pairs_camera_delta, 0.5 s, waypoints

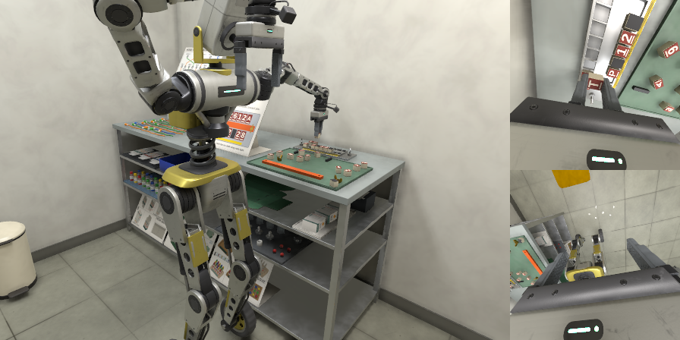R 10 -196 726, -2 94 34, -64 24 -73, 110. L 334 -194 1714, -2 95 32, -61 24 -76, 25. Base. Camera 1326, 2 -94 -34

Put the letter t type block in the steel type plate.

R: position x=+0 y=+0 z=+0 | L: position x=+13 y=+21 z=+16 rotation rx=+0.7 ry=+1.4 rz=+0.6 grip=-10 | base forward=+0 left=+0 turn_left=+0.0
